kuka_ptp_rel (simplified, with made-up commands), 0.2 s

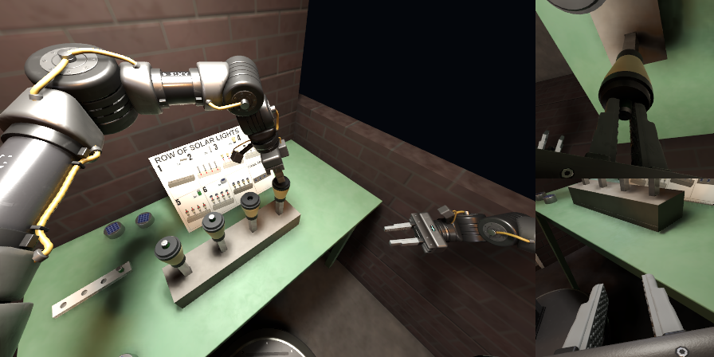R joints 67 73 -109 83 -14 65 -148, 426 -399 98, 7 95 -32, 100 -4 8, 35. L joints 106 5 -100 86 -63 17 -88, 542 -47 255, 3 -31 -95, 99 10 -1, 12. Torso joints 700. Base. Camera 131 -2 660, 70 -1 -71, -2 -100 0

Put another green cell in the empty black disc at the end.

R: PTP_REL {A1 -0.01, A2 -0.07, A3 0.01, A4 -0.09, A5 0.00, A6 0.02, A7 0.04}
L: PTP_REL {A1 -0.26, A2 -0.08, A3 -0.16, A4 -0.24, A5 0.14, A6 -0.12, A7 -0.20}
L: GRIP(0.0)
